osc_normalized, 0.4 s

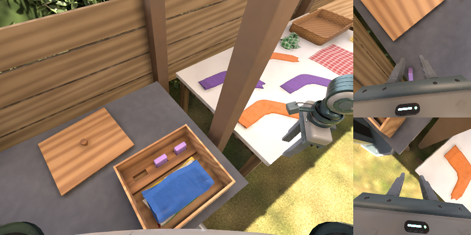R 395 -381 208, 0 0 -100, 95 -30 0, 50. L 403 694 152, 0 -1 -100, -97 -23 0, 48. Base. Head 0 54. Camera 126 1 754, 58 0 -81, 0 -100 0

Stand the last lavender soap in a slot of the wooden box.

[0.000, 0.000, 0.000, 0.000, 0.000, 0.000, 0.22, -0.011, 0.349, -0.051, -0.003, 0.006, -0.051, 0.26, 0.000, 0.000, 0.000, 0.000, 0.000]
